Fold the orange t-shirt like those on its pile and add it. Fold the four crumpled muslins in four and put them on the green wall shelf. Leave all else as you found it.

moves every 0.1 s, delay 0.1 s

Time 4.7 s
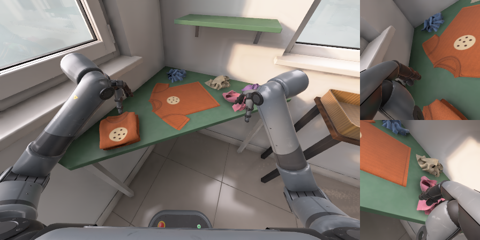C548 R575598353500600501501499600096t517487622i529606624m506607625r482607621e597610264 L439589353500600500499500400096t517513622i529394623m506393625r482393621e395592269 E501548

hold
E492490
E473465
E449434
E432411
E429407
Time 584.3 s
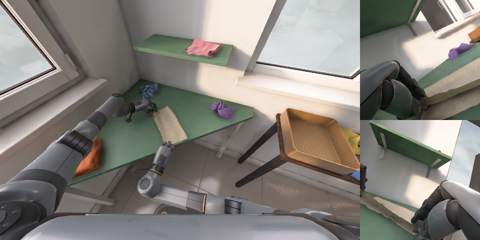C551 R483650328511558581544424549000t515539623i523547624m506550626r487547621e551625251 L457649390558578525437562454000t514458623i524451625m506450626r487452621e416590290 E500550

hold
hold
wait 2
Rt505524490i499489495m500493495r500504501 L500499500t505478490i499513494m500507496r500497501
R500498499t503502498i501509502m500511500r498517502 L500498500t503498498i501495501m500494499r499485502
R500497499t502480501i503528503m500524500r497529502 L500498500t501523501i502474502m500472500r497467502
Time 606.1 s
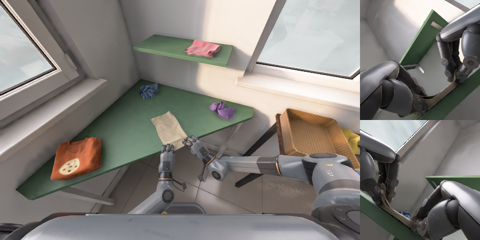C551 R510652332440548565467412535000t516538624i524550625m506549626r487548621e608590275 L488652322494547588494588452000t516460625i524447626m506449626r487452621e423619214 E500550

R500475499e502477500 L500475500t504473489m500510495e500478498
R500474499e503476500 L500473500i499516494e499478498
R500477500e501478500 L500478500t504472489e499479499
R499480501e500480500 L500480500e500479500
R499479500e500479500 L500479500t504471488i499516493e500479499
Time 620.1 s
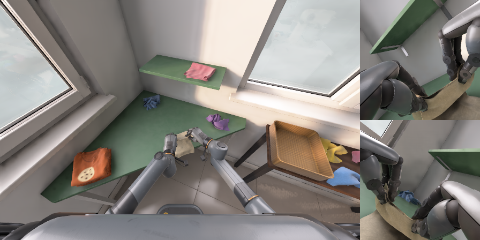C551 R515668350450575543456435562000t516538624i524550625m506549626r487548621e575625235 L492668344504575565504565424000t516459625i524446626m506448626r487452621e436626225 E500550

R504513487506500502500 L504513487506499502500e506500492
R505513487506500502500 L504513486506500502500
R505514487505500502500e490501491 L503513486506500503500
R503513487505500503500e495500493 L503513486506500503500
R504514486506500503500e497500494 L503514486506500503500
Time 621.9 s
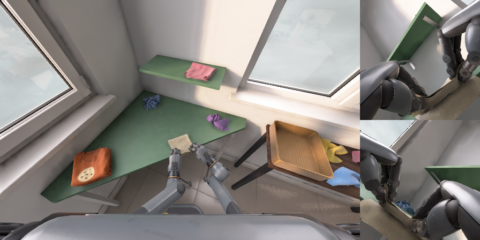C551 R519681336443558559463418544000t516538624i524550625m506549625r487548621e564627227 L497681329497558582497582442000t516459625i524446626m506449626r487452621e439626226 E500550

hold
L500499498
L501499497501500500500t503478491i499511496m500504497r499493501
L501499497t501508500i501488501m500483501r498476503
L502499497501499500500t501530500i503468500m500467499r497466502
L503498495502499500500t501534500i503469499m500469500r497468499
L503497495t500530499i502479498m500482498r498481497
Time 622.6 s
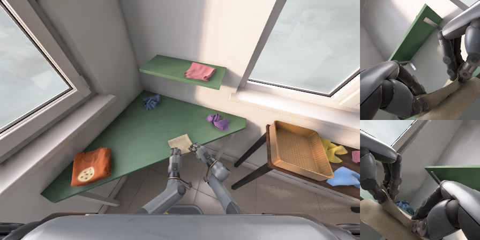C551 R520681336444558559463418544000t516538624i524550625m506549625r487548621e564627227 L497681328496556582498582443030t517474625i526427627m506426626r485425624e440626225 E500550

L503497495501500500500t500516498i501490498m500490498
L503497494502500501500t500507499m500494499r500496499
L504498493
L504499493501500500500
L504499493501500500500
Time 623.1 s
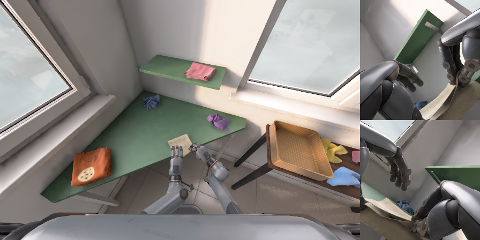C551 R520681336443558559463418544000t516538624i524550625m506549625r487548621e564626227 L499679325495554584497584446068t517496624i527411625m506411625r484411621e440626223 E500550

L503500493502500501500
L503501493
L503501493
L503502493501500501500
L503503494502500501500
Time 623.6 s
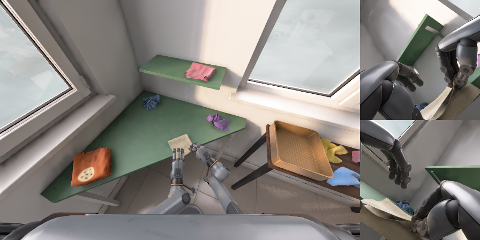C551 R520681336443558559463418544000t516538624i524550625m506549625r487548621e564626226 L501680321495552585496585447069t517496624i527411625m506411625r484411621e441626222 E500550

L503505496503500501500
L502508498503500501500
L502511498
L501512499501500500500
L500512502
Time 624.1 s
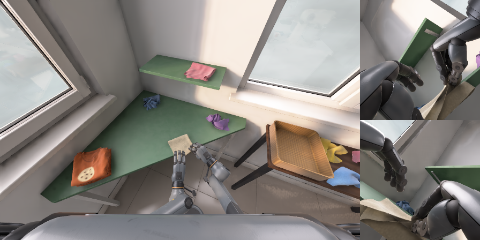C551 R520681336443558559463418544000t516538624i524550625m506549625r487548621e564626226 L502684319494549587495587451069t517496624i527411625m506410625r484411621e445627226 E500550

L499511505
L498510508500500501500
L497508509
L496505511500500500500
L496502512
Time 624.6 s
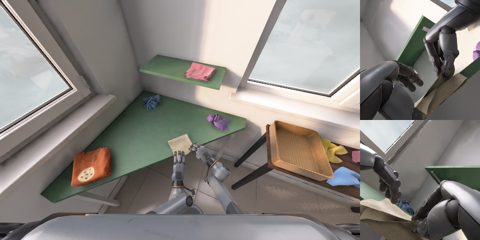C551 R520681336443558559463418544000t516538624i524550625m506549625r487548621e564626226 L501689323494548588494587452069t517496624i527411625m506410625r484411621e448627231 E500550

L496501512
L495501513
L495500513
L495499513
L495499512
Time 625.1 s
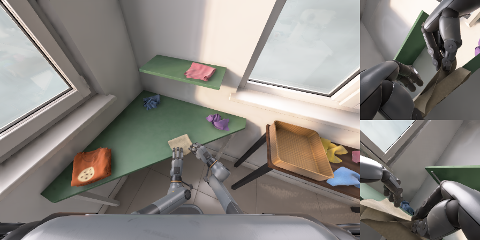C551 R520681336443558559463418544000t516538624i524550625m506549625r487548621e564626226 L499689329494548588494587452069t517496624i527411625m506410625r484411621e448627235 E500550

L496498509
L498496503
L500494499
L501493496e493500496
L501491496
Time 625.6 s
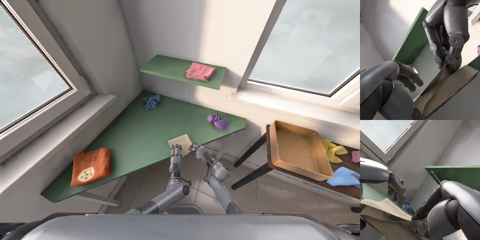C551 R520681336443558559463418544000t516538624i524550625m506549625r487548621e564627227 L497687332494548587494587452069t517496624i527411625m506410625r484411621e446627235 E500550

L501491498
L501492499
L501491499
L500492499
L500495500
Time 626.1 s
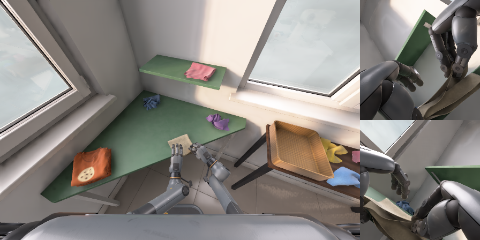C551 R520681336443558559463418544000t516538624i524550625m506549625r487548621e564627227 L498683331494548587494587452069t517497624i527411625m506410625r484411621e443627231 E500550

hold
hold
hold
L500500499t500495500i499506500m500505500r500505500
L500500498
L500500497t500495500m500505500r500505500
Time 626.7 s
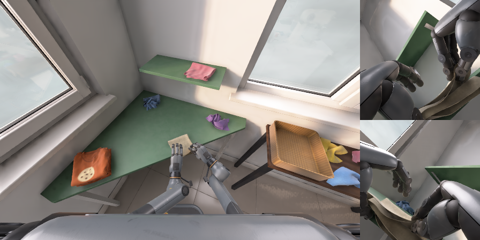C551 R520681336443558559463418544000t516538624i524550625m506549625r487548621e564627227 L498682331494548588494587452062t517493624i527416625m506414625r484414621e443627231 E500550

L500500497t500495500i500505500m500505500r500505500
L500500498i500505500m500505500r500505500
L500500498t499496500i500505500m500505500r500505500
L500500498t499496500i500505500m500505500r500505500
L500500498t500496500i500505500m500505500r500505500
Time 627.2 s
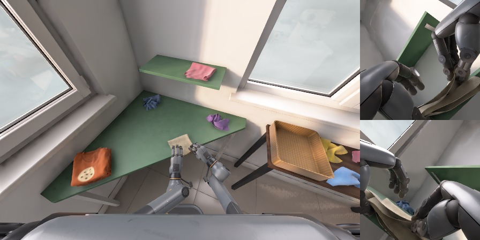C551 R520681336443558559463418544000t516538624i524550625m506549625r487548621e564627227 L498682329494548588494587452049t517488624i526422625m506421625r485421621e443627230 E500550

L500500498t500496500i500505500m500505500r500505500
Lt500496500i500505500m500505500r500505500
L500501499t500496500i500505500m500505500r500505500
L500501499t500496500i500505500m500505500r500505500
L500501499t500495500i500505500m500505500r500505500
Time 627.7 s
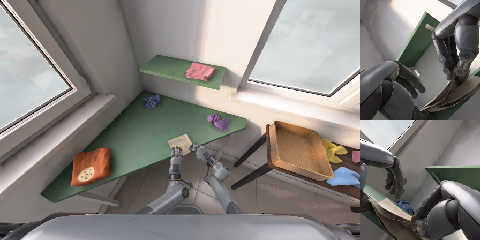C551 R520681336443558559463418544000t516538624i524550625m506549625r487548621e564627227 L498682329494548588494587452035t517482624i526430625m506429625r485429621e443627230 E500550

L500501498t500495500i500505500m500505500r500505500
L500502498t500495500i500505500m500505500r500505500
Lt500495500i500505500m500505500r500505500
L499501499t500495500i500505500m500505500r500505500
L499502499t500495500i500505500m500505500r500505500
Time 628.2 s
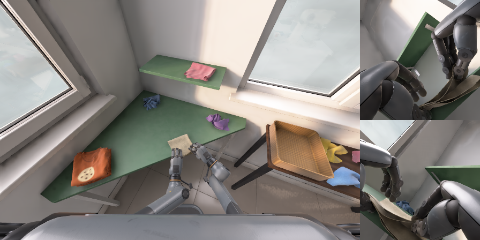C551 R520681336443558559463418544000t516538624i524550625m506549625r487548621e564627227 L498683328494548588494587452021t517475624i525438625m506437625r486437621e443627230 E500550

L499502498t500495500i500505500m500506500r500506500
Lt500495500i500505500m500506500r500506500
L500501498t500494500i499505500m500506500r501506500
Lt500494500i499505500m500506500r501506500
L500501499t500494500i499506500m500506500r501506500
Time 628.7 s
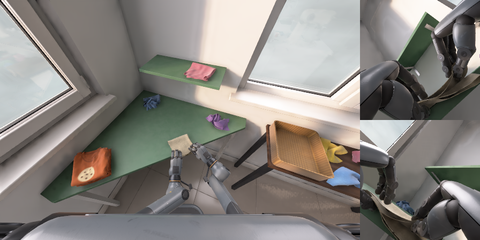C551 R520681336443558559463418544000t516538624i524550625m506549625r487548621e564627227 L498684327494548588494587452005t517467624i524445625m506446625r487445621e443627230 E500550

L499501499t500494500i499506500m500506500r501506500
Lt500494500i499506499m500506500r500505499
L500500499t500492499m500505499
Lt501489497i499507498m500505498
Lt502478492i499514495m500508495r500501500
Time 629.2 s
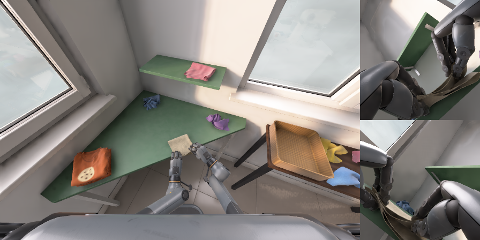C551 R520681336443558559463418544000t516538624i524550625m506549625r487548621e564627227 L497684327494548588494587452001t517465625i524448625m506449627r487452621e443627229 E500550

Lt504468486i498520491m500511493
Lt504465485i498520491m500512493
Lt504466485
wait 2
R500499500t504530487m500491495e505500501
R499499501501500501500t502516494i500495498m500502499r499510502e507499502
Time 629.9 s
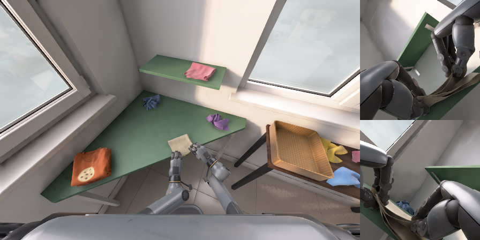C551 R520681336443558559463418544000t516538624i524550625m506549625r487548621e565626227 L498684327494548588494587452000t517465625i524449625m506449626r487453621e443627229 E500550

R499499501t501488500i502521503m500519501r498523503e506500503
R499499500501499501500t501471500i504538501m500536501r497538500e504500502
R500498498501499501500t501466500i503533499m500535499r497531499e502500500
R501498497501500501500t500474499i502517498m500522498r498518498e501500498
R501497496t499488499i501508498m500509498r499507498e503499496
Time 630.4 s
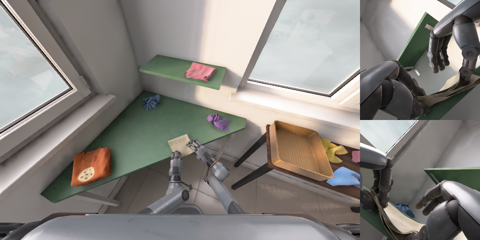C551 R519680335442555560464417542061t517508624i527585626m506586625r484587622e567626227 L498684327494548588494587452000t517465625i524449625m506449626r487453621e443627229 E500550

R501497495501500500500r500503499e504499495
R501497494502500500500t500499500e505499495
R501498493502500501500e505499495
R502500493502500501500e505499496
R502501493e504499497
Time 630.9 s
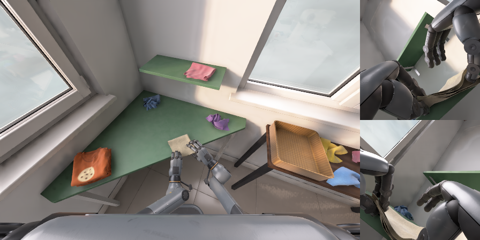C551 R520679332442553561465415540069t517504623i527589625m506589625r484589621e570626224 L498684327494548588494587452000t517465625i524449625m506449626r487453621e443627229 E500550

R501501493501500501500e504499497
R502501494e504499497
R502502494502500501500e503499498
R501502494e500500499
R501505496502500501500
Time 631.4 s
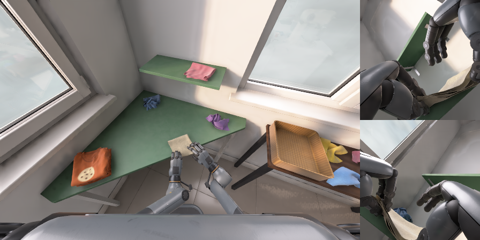C551 R521680329441551563466414538069t517504623i527589625m506589625r484589621e571625223 L497684327494548588494587452000t517465625i524449625m506449626r487453621e443627229 E500550

R500508497502500501500
R500511498502500500500
R500512499502500500500
R499512501
R497512504
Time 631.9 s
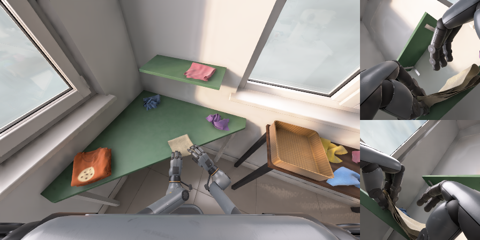C551 R521685328440548565467412534069t517504623i527589625m506589625r484589621e568626227 L497684327494548588494587452000t517465625i524449625m506449626r487453621e443627229 E500550

R496510507
R496508509
R496505510
R495503512
R495502513
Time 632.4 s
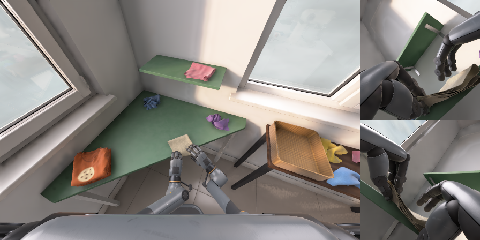C551 R519689333440548565467412534069t517504623i527589625m506589625r484589621e565627235 L497684327494548588494587452000t517465625i524449625m506449626r487453621e443627229 E500550

R495501513
R495500513
R495499513
R496498512
R497498509
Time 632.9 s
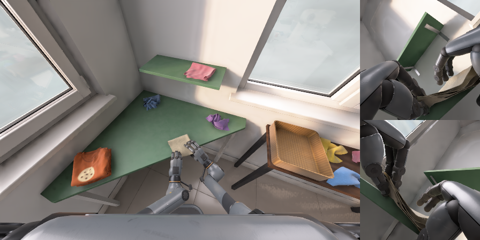C551 R516689340440548565467412535069t517504623i527589625m506589625r484589621e563627242 L497684327494548588494587452000t517465625i524449625m506449626r487453621e443627229 E500550

R499496503
R500494499
R502492497
R502491496
R501492497
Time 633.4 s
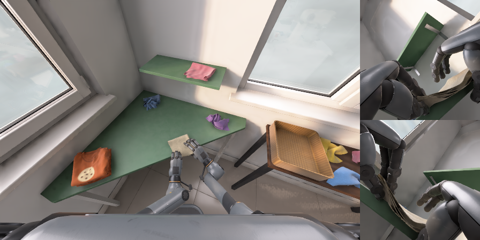C551 R516686340441548565467412535069t517504623i527589625m506589625r484589621e565627239 L497684327494548588494587452000t517465625i524449625m506449626r487453621e443627229 E500550

R500492499
R500491500
R500491499
R500495499
R500498500
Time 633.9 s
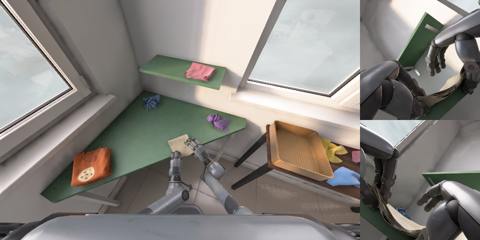C551 R516682340441548565467412535069t517504623i527589625m506589625r484589621e566627235 L497684327494548588494587452000t517465625i524449625m506449626r487453621e443627229 E500550

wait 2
R500500499t500504500i500497500m500497500r500497500
R501500498t500506500i500495500m500495500r500495500
R502500498t500506500m500495500
Rt500505500i500495500m500495500r500495500
R501500498t500505500i500495500m500495500r500495500
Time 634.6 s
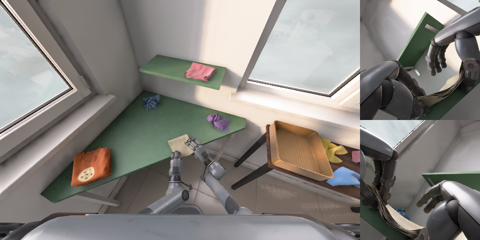C551 R517682339441548565467412535059t517509623i527585625m506584625r484585621e567627234 L497684327494548588494587452000t517465625i524449625m506449626r487453621e443627229 E500550

R501501498t500505500i500495500m500495500r500495500
R501501498t500504500i500495500m500495500r500495500
R501501499t500504500i500495500m500495500r500495500
R501501499t500504500i500495500m500495500r500495500
R501501499t499504500i500495500m500495500r500495500
